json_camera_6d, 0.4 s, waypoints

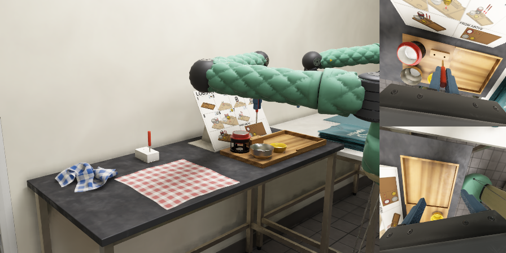R 556 -96 1875, 0 97 25, 89 11 -45, 86. L 310 -92 1842, 1 97 25, 75 -17 64, 12. Base. Camera 583, -1 -97 -25
{"right": {"position": [0.556, -0.096, 1.875], "rotation": [0.463, -0.224, 0.857, 0.886, 0.112, -0.450], "gripper": 0.086}, "left": {"position": [0.310, -0.092, 1.842], "rotation": [-0.657, -0.186, 0.730, 0.753, -0.169, 0.635], "gripper": 0.012}, "base": [0.000, 0.000, 0.000]}

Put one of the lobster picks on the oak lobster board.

{"right": {"position": [0.555, -0.097, 1.875], "rotation": [0.465, -0.223, 0.857, 0.885, 0.113, -0.451], "gripper": 0.086}, "left": {"position": [0.320, -0.048, 1.855], "rotation": [-0.658, -0.187, 0.730, 0.753, -0.173, 0.635], "gripper": 0.000}, "base": [0.000, 0.000, 0.000]}
